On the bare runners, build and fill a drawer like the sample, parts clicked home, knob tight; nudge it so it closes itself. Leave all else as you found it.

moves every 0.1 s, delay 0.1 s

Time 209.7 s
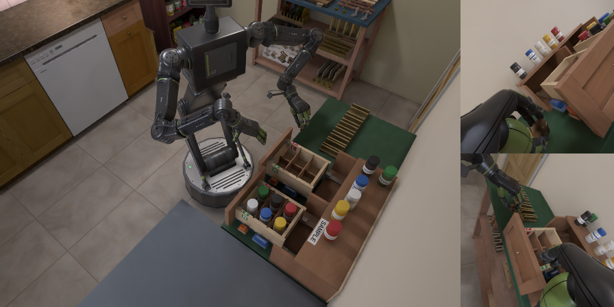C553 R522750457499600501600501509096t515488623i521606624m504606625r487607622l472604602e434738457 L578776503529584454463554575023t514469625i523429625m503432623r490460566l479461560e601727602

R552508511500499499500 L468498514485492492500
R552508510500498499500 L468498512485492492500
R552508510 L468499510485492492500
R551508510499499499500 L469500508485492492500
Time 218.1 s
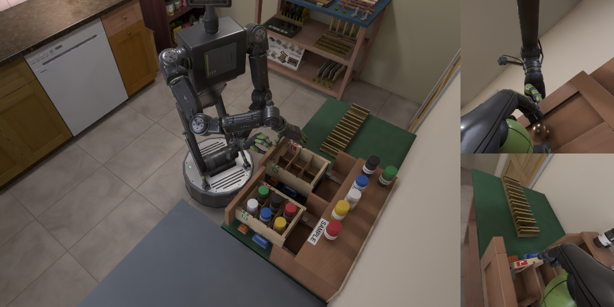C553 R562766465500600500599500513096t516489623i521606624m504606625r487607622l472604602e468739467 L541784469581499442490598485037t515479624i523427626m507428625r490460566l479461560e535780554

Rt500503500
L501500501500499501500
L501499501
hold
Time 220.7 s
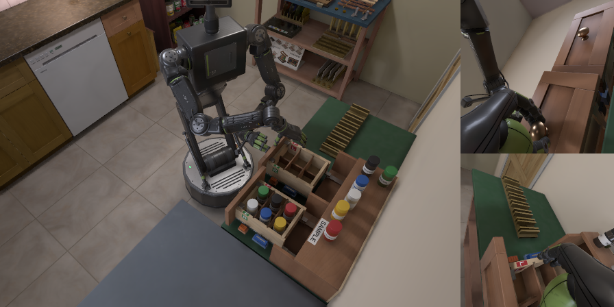C553 R562766465499600500599500513096t515488622i521606624m504606625r487607622l472604602e468739467 L542785469582500443543566562021t517472624i524438625m506435624r490460562l479461556e560777569

L500497502543501469500t499480494r500500497e531484508
L500496501541500470500r500500497l500500498e525484497
L500496501541500471500t497482494l500500498e518485488
L499496500541500471500e511486479
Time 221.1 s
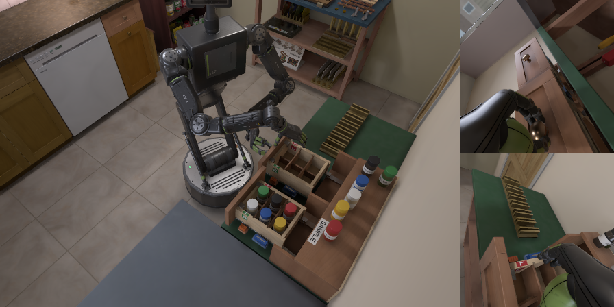C553 R562766465499600500599501513096t515488622i521606624m504606625r487607622l472604602e468739467 L543785469582500443557496582020t518471624i524437625m506435624r491460559l479461553e570771569

L499496500542500470500t497484495r500499498l500499498e505486469
L498496500544500469500e498485460
L497496500546500469500e491484455
L497496499546500469500t497486496r499499499l500499499e484484452
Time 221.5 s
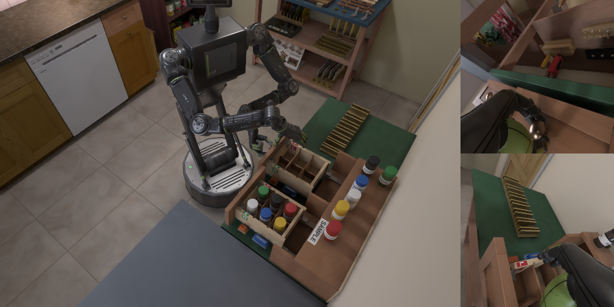C553 R562766465499600500599501513096t514488622i521606624m504606625r487607622l472604602e468739467 L543784469582499443538426556019t516470623i524437625m506435624r491459557l479460551e570765554

Rt501504501 L497496500534500477500
L497497500516500489500m500507498r499499499
Lt498487496r500498499l500499500
L497498500500500500500
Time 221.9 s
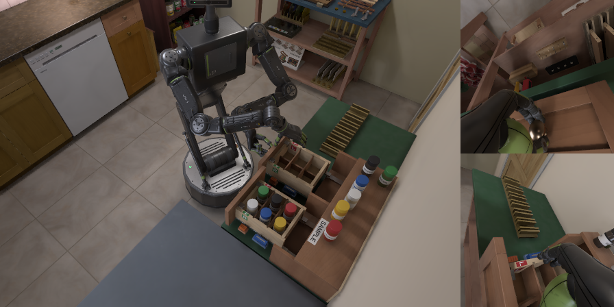C553 R562766465499600500599501513096t514488622i521606624m504606625r487607622l472604602e468739467 L543784469582499442520406529019t516470623i524437625m506434625r490458556l478459551e566762545

Lt498489496i498508498
Rt502504501 Lt498489497
hold
L499499500500500500500
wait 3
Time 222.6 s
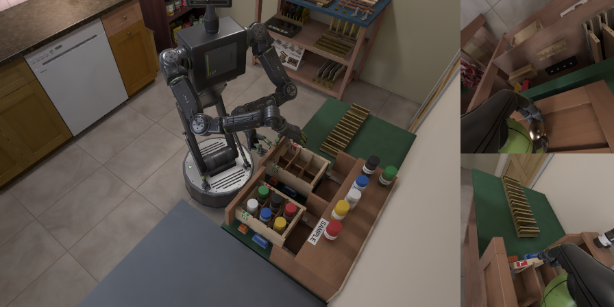C553 R562766465499600500599501513096t515488622i521606624m504606625r487607622l472604602e468739467 L543784469581500442520406528019t515470623i524437625m506434625r490457556l478458551e567762545

Rt502504501 L497498500497500502500t499490497i499507498m500507497
L496498499494500504500t499495499i499503499m500503499
L496498499491500506500t500501500i500499500m500499500
L497498499486500510500t500503500i500497500m500498500
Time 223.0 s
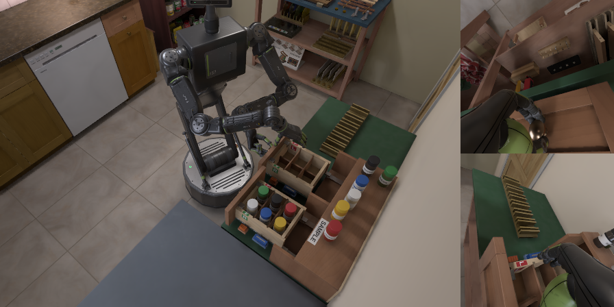C553 R562766465499600500599501513096t515488622i521606624m504606625r487607622l472604602e468739467 L543784469582500442524409534021t516470624i524436625m506433625r490457556l478458551e567762547

L498499499473500519500t499505500i500496500m500496500
L498500500461500527500t499507500i499493499m500494499r500502502l500501501
L500500502455500531500i499493499m500495500r500502506l500501503
L500500502454500532500t500504501r500500505l500501504e503515541
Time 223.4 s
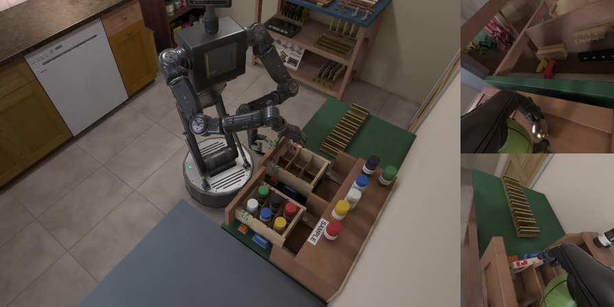C553 R562766465500600500599500513096t516488623i521606624m504606625r487607622l472604602e467739467 L542783469582500443550450571034t515477624i523428625m506428625r490459558l478459552e571768561

L500501501456500530500i500499501r500501503l501503504
L499502500457501529500r500500502l501501505
L499502500458501529500r500500503l501501504
L498501500458501529500i500501500r500499503
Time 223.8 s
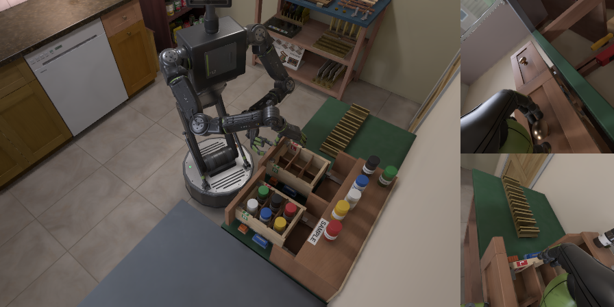C553 R562766465500600500599500513096t516488623i521606624m504606625r487607622l472604602e467739467 L543784469582500443555525579037t515479625i523427626m506427625r490459562l479461558e566774572

L498501500457500529500r500500502l500500502
L498500500456500530500r500500502
L498500500455501531500r500501501
L498499500455501531500r500501501
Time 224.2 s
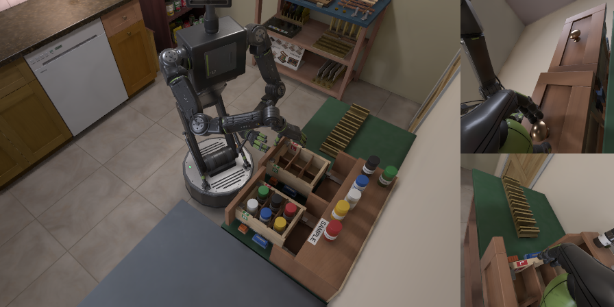C553 R562766465499600500599501513096t516488623i521606624m504606625r487607622l472604602e468739467 L542784469582500442530586542037t515479625i523427626m506427625r490459565l479461560e553780567

Rt500504501 L498499500455500532500r500501501
L498499501455500533500e456495460
L499499501466500524500e471490465
Rt500504500 L500498501484499511500
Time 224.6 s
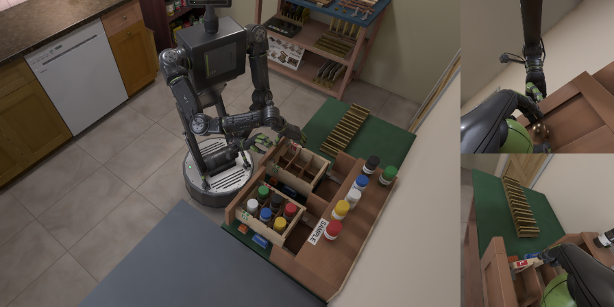C553 R562766465500600500599500513096t516488623i521606624m504606625r487607622l472604602e468739467 L542784468581499442489598483037t515479625i523427626m506427625r490460566l479461560e536779552

hold
L501500501
hold
hold
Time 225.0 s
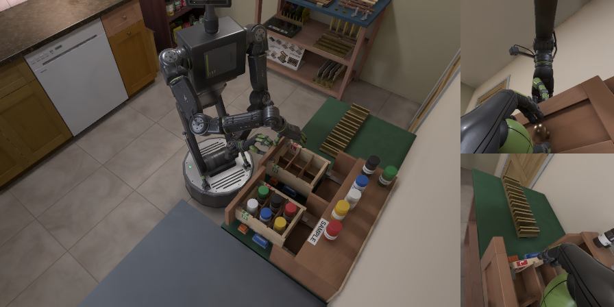C553 R562766465499600500599500513096t516489622i521606624m504606625r487607622l472604602e468739467 L542784468582499442486597480037t515479625i523427626m506427625r490460566l479461560e535778551

hold
Rt499503501
Lt500497500i500503500m500502500
L500499501501500500500t500494500i500506500m500505500
L500499501502500499500
L500499501502500498500t500495500i500506500m500505500
L500499501502500498500t500500499m500505500
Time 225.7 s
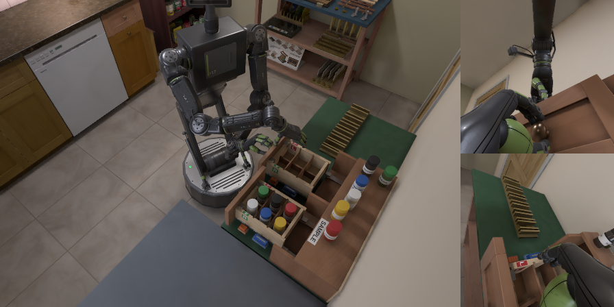C553 R562766465500600500599500513096t515488622i521606624m504606625r487607622l472604602e468739467 L542784468582500442487598482028t515475625i523433626m506431625r490460566l479461560e536778552

Rt499504501 L500499501505500496500t500495498i500502499m500501499
L500499501510500493500t501487496i500505498m500504498r500500498l500500498e507504511
L500499501521500485500t502478494i499508497m500507497r500500497l501500497
L500499501535500476500t502477493i499509497m500509497
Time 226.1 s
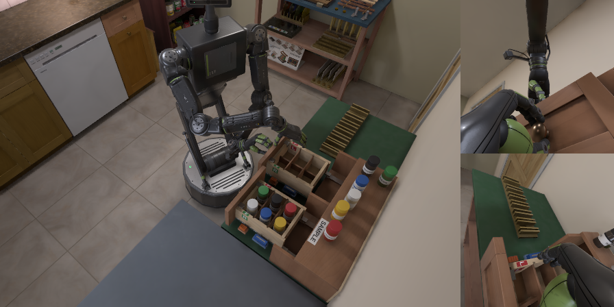C553 R562766465500600500599500513096t515488622i521606624m504606625r487607622l472604602e468739467 L542784468582500443495600494024t516473624i524436625m506433625r490460565l478461559e540780556

L500499502543500470500r500500497l501499497
L501498502544500468500t501478493i499509497r500500497
L501498502544501468500l500500498
L500498501543501469500t499479493r500500497l500500498
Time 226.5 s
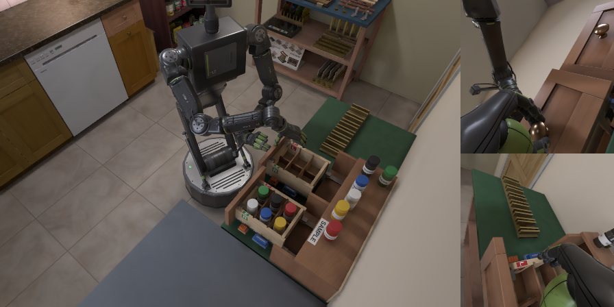C553 R562766465500600500599500513096t515488622i521606624m504606625r487607622l472604602e468739467 L542785469582500443536578552022t517472624i524437625m506434624r490460561l479460555e558778569

L500497501542500470500l500500498e527489514
L500497501540500471500
L500496501540500471500r500499498l500499498e517489496
L500496500540500471500e514488484
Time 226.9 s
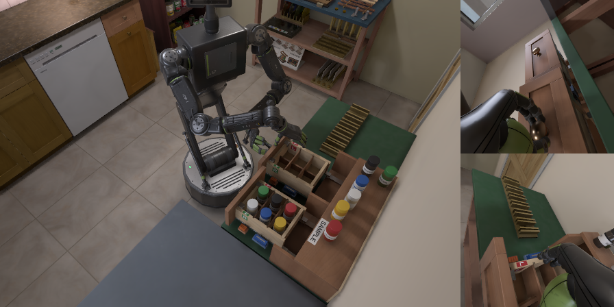C553 R562766465499600500599501513096t515488622i521606624m504606625r487607622l472604602e468739467 L543785469582500443557514581021t517471624i524437625m506434624r491460559l479460553e567774572

L499496500541500471500e509487474
L498497500543500470500t498481494i498510497r499499499l500499499e502487464
L498497500545500468500
L498497499546500468500
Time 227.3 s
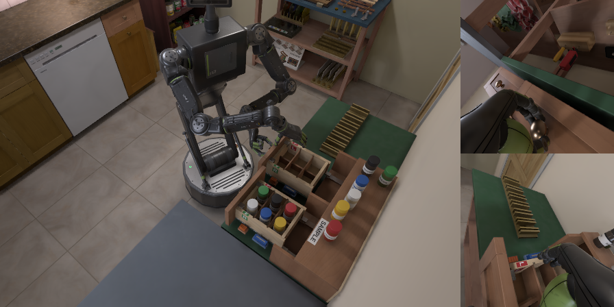C553 R562766465499600500599501513096t515488622i521606624m504606625r487607622l472604602e468739467 L543784469582499443546442567020t517470623i524436625m506434625r490459557l478459552e569768559

L497497499542500471500r500499499
L497497500526500483500
hold
Rt500504501 Lt499484495i497512496m500509496r500499499
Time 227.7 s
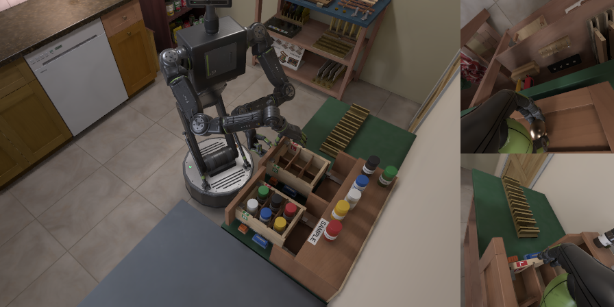C553 R562766465499600500599501513096t515488622i521606624m504606625r487607622l472604602e468739467 L543784469581500442520407529020t516469623i525435625m506434625r490458556l478458551e564765547

hold
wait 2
Rt501504501
L499499500500500500500
hold
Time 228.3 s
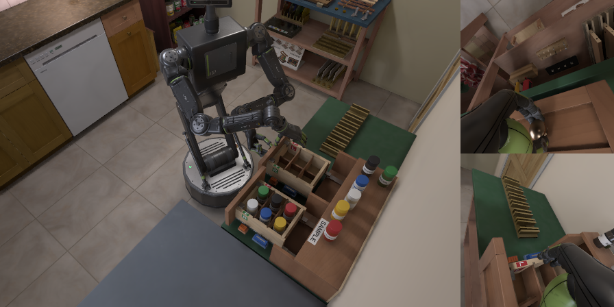C553 R562766465499600500599501513096t515488622i521606624m504606625r487607622l472604602e468739467 L543784469581500442520406529020t516470623i523436625m506434625r490457556l478458551e564765547

hold
hold
L498499500497500501500t499488497i499508498m500507497
L497498500494499503500t500497499i500502499m500502499
Rt501504501 L497498500491499506500t500501500i500499500m500499500
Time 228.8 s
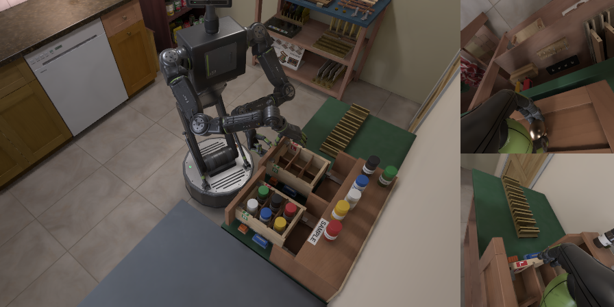C553 R562766465499600500599501513096t515488622i521606624m504606625r487607622l472604602e468739467 L543784469582499442522408532021t515470623i524435625m506433625r490457556l478458551e565765548

L498499500486500510500t500503500i499497500m500497500
L498500500474500518500t499506500i499495500m500495500r500500501
L499500501461500527500t499508501i499495500m500495500r500503503l500500503
L500500501455500531500i500495500m500497500r500502506l500502505
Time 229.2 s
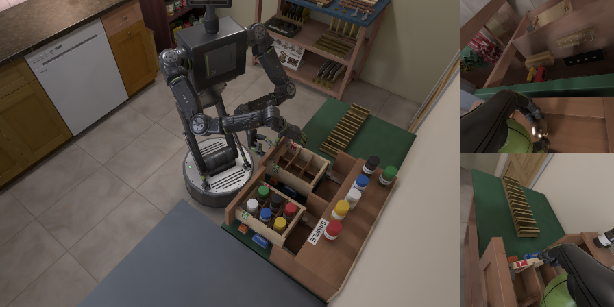C553 R562766465500600500599500513096t516489623i521606624m504606625r487607622l472604602e468739467 L542783469582500442543434561032t515475624i523429625m506428625r490458557l478458552e568769559

L501501501455500531500i500498500r500501504l500501503e503513542
L500501501458501529500r500500503l501502505
L499502500460501527500r500500502
L499502500462500526500
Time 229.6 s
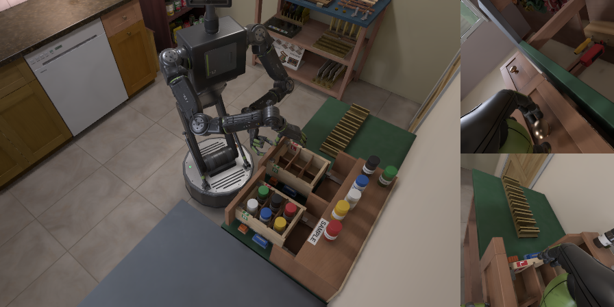C553 R562766465500600500599500513096t515489623i521606624m504606625r487607622l472604602e467739467 L542783469582500443557504582037t515479624i523427625m506427625r490460562l479461558e566775574

L499501500462501526500r500500502l500500502
L499501500461501527500r500500502
L499501500458500529500r500500502
L498500500456500531500r500500502e467508474
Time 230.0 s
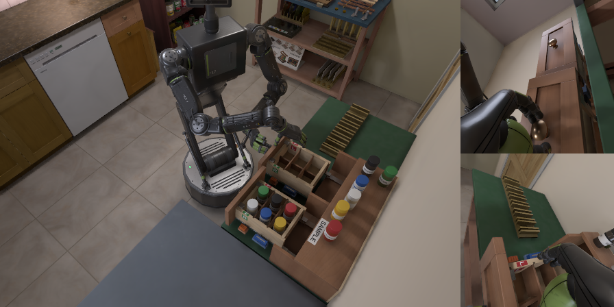C553 R562766465499600500599501513096t515489623i521606624m504606625r487607622l472604602e468739467 L543784469582500443542568560037t515479624i523427625m506427625r490460564l478461559e557779572

L498499500455501532500
L498498500454500532500
L498498500454500532500
L498498500460500528500e462493463
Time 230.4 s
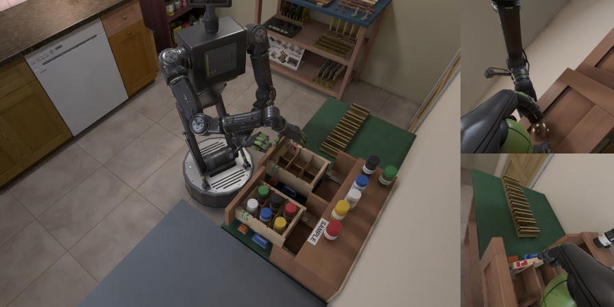C553 R562766465500600500599500513096t516489623i521606624m504606625r487607622l472604602e468739467 L542784468581499442501600500037t515479624i523427625m506427625r490460566l478461560e539781559

L499499501477499517500
Rt500503500
hold
L501499501
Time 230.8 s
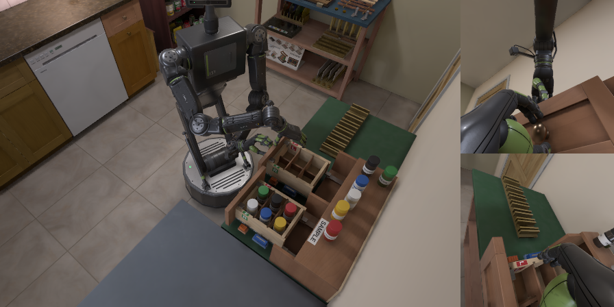C553 R562766465500600500599500513096t516489622i521606624m504606625r487607622l472604602e468739467 L542784469582499442486597480037t515479624i523427625m506427625r490460566l478461560e534779553

hold
hold
L500499500501500499500t500497500i500502500m500502500
L500499500502500499500t500495500i500504500m500505500e506498497
L500499501502500498500t500495500i500504500
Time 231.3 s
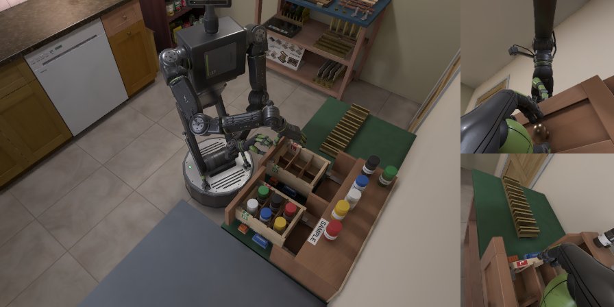C553 R562766465500600500599500513096t516489622i521606624m504606625r487607622l472604602e468739467 L542784468582500442487597481035t515478624i523428625m506428625r490460566l478461560e535779552

L501499501503500498500t500496500i500504500m500505500
Rt499503501 L501499501507500495500t500501500i500504500m500505500
L500499501512500491500t500501500i500504500e512503512
L501499501525500482500t500492498i500502499m500502499
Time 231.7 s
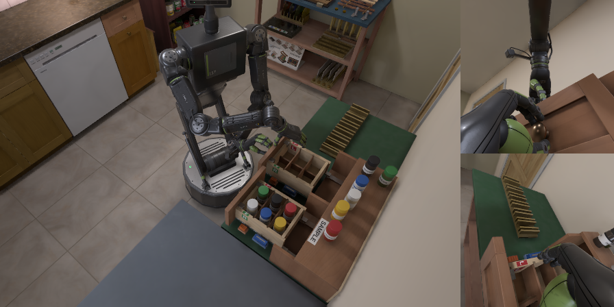C553 R562766465500600500599500513096t516489622i521606624m504606625r487607622l472604602e468739467 L542784468582500442493599489028t515476625i523433625m506434625r490460566l478461560e538780555

L501500501538500474500t501484496i499504498m500505497r500500497l501500497
L501500502544500469500
Rt499504501 L501499502545500468500t500485496i500504499m500506497
L500498502544500468500t499484496i500505499m500507498r500500497l501500498e540489524
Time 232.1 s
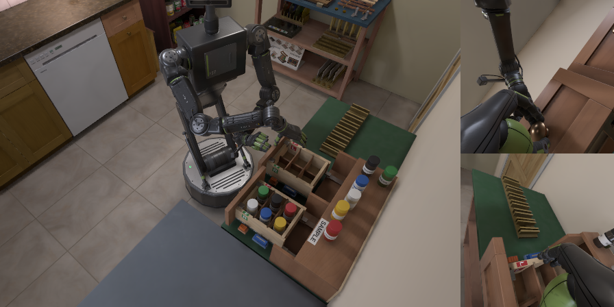C553 R562766465500600500599500513096t516488622i521606624m504606625r487607622l472604602e468739467 L542785468582501443529586543023t517472624i523435624m506434624r490460563l479461557e556779567

L500497502543501469500t499482494i499507498m499509497l500500498
L500497501542501470500t499481494m499510497r500500497l500500498e529485508
L500497501541500470500t498480494i499509498m499511496r500500497l500500498e524485498
L499496501541500471500l500499498
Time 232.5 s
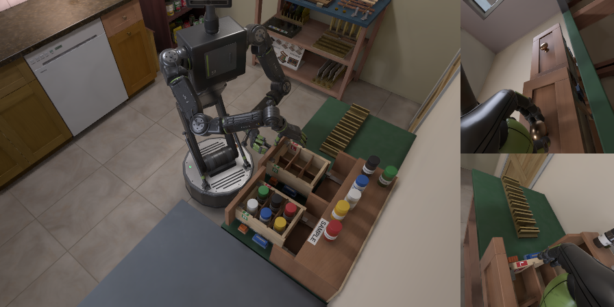C553 R562766465500600500599500513096t515488622i521606624m504606625r487607622l472604602e468739467 L543785469582500443555525580021t517471624i523435624m506435624r490460560l479461555e568773571

L498496501541501471500r500499497l500499498e512487481
L498496500542501470500l500499498e507485469
L497497500544500469500e499485460
L497497500545500469500t498482494i498511497m500511496r499499499l500499499
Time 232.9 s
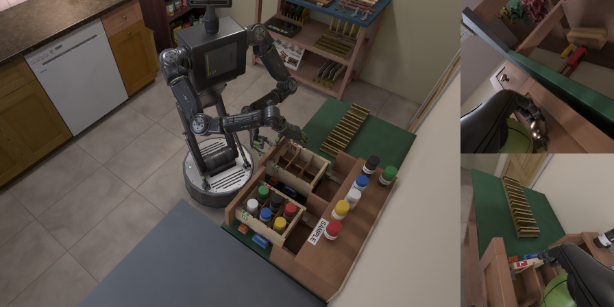C553 R562766465499600500599501513096t515488622i521606624m504606625r487607622l472604602e468739467 L543784469582499443550452572019t517469623i524435625m506436624r491459557l479459552e571768560

L497497500546500468500
L496497500536500475500
L496497500518500488500t499484495m500510496r500498499l500499499
Lt498485496
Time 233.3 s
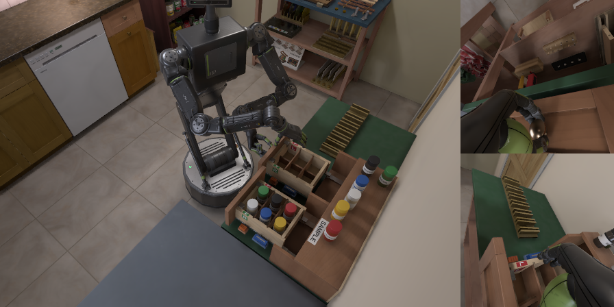C553 R562766465499600500599501513096t515488622i521606624m504606625r487607622l472604602e468739467 L543784469581499442521407531019t516469623i524435625m506435625r490458556l478459552e566763546

Lt498486496i499510497m500510496
Lt498487496i499509497m500509496
Lt499488497m500508497
Lt499490498i498507498m500507498
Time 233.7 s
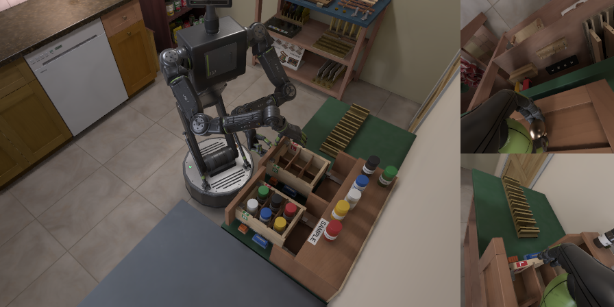C553 R562766465499600500599501513096t515488622i521606624m504606625r487607622l472604602e468739467 L543783469581499442520407529019t515470624i524436625m507435625r490457556l478458551e565763546

L499499500500500500500
Lt499490497
Lm499507497
Rt500504501 Lt500489497i499509498m499509497
Lt500490497
Rt501504501 L498498501498499501500t500495499i499504499m500504499
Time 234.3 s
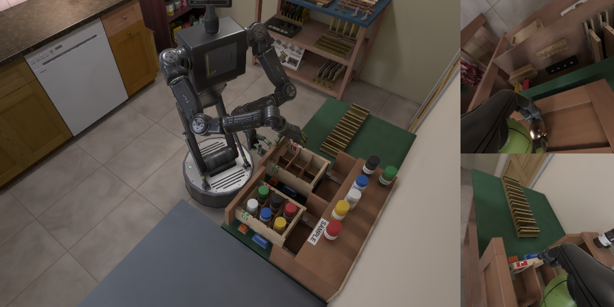C553 R562766465499600500599501513096t515488622i521606624m504606625r487607622l472604602e468739467 L543784469581500442520406529019t515469624i524436625m506436625r490457556l478458551e566763546

L497498501496499503500t500501500i500499500m501499500
L497498500493499505500t500502500i500497500m501497500
L497498501489500507500t500504500i500496500m500495500
L498499501479500515500t500508500i499493499m500492499r500502502l500502502
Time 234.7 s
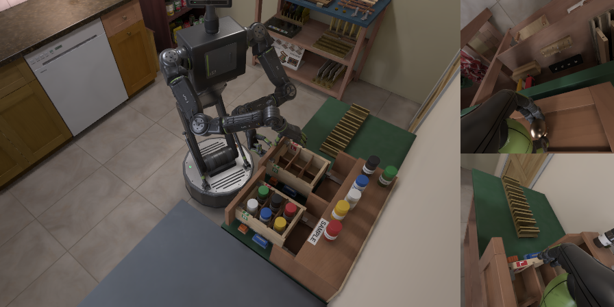C553 R562766465499600500599501513096t516488623i521606624m504606625r487607622l472604602e468739467 L542783469581499442526411537025t515472624i525431626m507432626r490457556l478458551e567764548

L499501501465499524500i499493499m500493499r500501504l500501503
L501501501457499530500m500496499r500502507l500501504
L501500501455500531500i500499500m500499500l501501503
Rt500503500 L500500501455501530500i500502500m500501500r500500504l501502504e500513537
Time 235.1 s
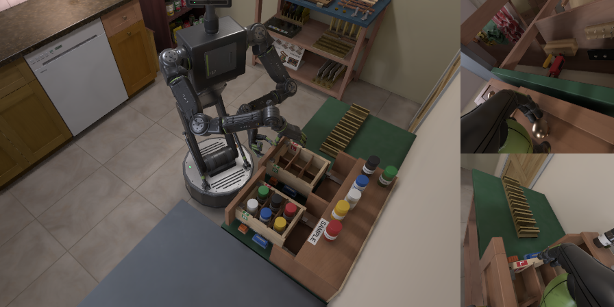C553 R562766465500600500599500513096t515489623i521606624m504606625r487607622l472604602e467739467 L542783469582500443552461576038t515478624i524425625m507426625r490459562l478459555e570770565

L499501500457501529500r500500502
L499501500460501528500r500500502l501501504e483516522
L499501500460501527500l500500502
Rt499504501 L499501501460500527500r500500502l500500502
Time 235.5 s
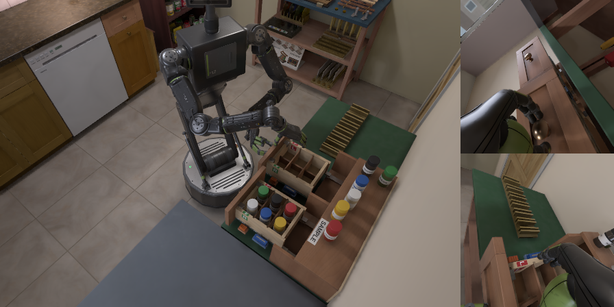C553 R562766465499600500599501513096t516489622i521606624m504606625r487607622l472604602e468739467 L543784469582500443554533577037t515479624i524427625m507427625r490459565l479461559e564776574

L498501500458500529500r500501501
L498500500456500531500r500501501
L498499500454501531500
L498499500454501531500
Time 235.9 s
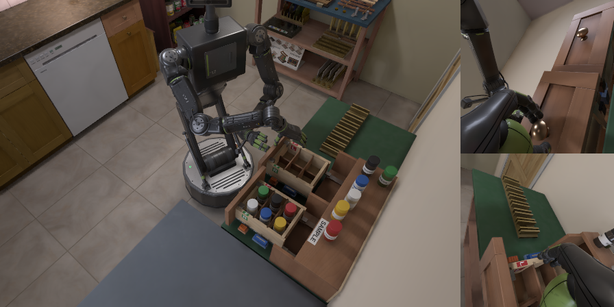C553 R562766465500600500599500513096t515488622i521606624m504606625r487607622l472604602e468739467 L542784469582500442526590536037t515479624i524427625m507427625r490460566l478461560e550781567

L498499499455500532500
L498498500458500531500e459493461
L499498501473500519500
L500499500490499507500
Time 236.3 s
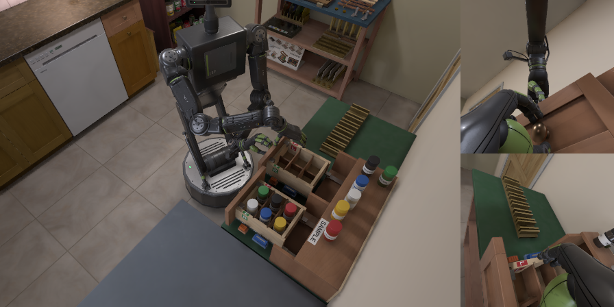C553 R562766465500600500599500513096t516489622i521606624m504606625r487607622l472604602e468739467 L541784468581499441488597481037t515479624i524427625m507427625r490460566l478461560e534779553

L502500501
hold
hold
hold
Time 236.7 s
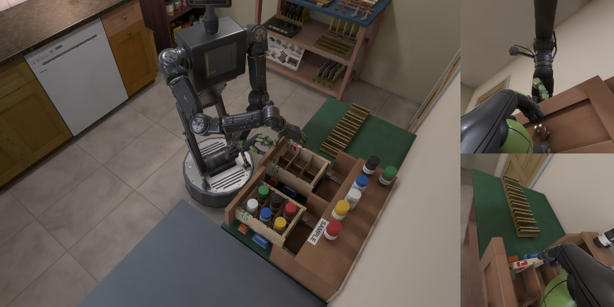C553 R562766465500600500599500513096t515489622i521606624m504606625r487607622l472604602e468739467 L542784468582499442487597480037t515479624i524427625m507427625r490460566l478461560e534779553

hold
L500499500501500500500t500496500i500509500m500505500e504499498
L500499500502500499500e507498497
L500499501503500498500i500503500m500505500
L500499501503500498500t500497500i500502500m500505500
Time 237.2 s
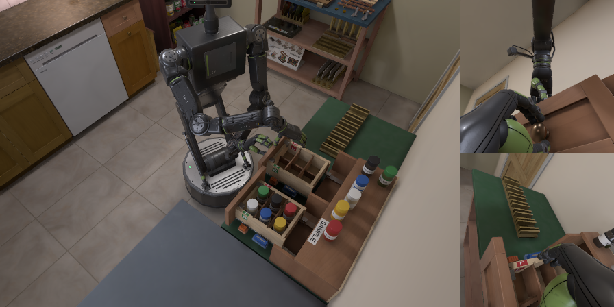C553 R562766465500600500599500513096t516489622i521606624m504606625r487607622l472604602e468739467 L542784468582500442488598482028t515476624i524435625m507431625r490460566l478461560e536779552

L500499501506500495500t500499500i500499500m500501500
L500499501512500491500t501492499i499504500m500503499r500500499l501500499e511503511
Rt498504501 L501499501526500482500t501484495i499507498m499506497r500500497l501500497
L502499501538500473500t501478493i499510497m499509496
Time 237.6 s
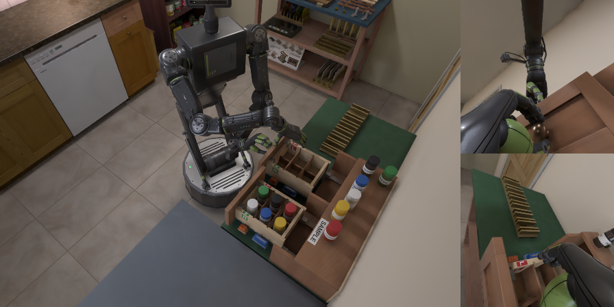C553 R562766465500600500599500513096t516489622i521606624m504606625r487607622l472604602e468739467 L542784468582500442502600504024t516474624i523436625m506434625r490460565l479461559e542780557

L502499502543500469500t501480494r500500497
L501498502544500468500t500479494i499508498m500509497r500500497l501500497
L501498502544500468500e540489524
L501497502543500469500t499479494r500500497
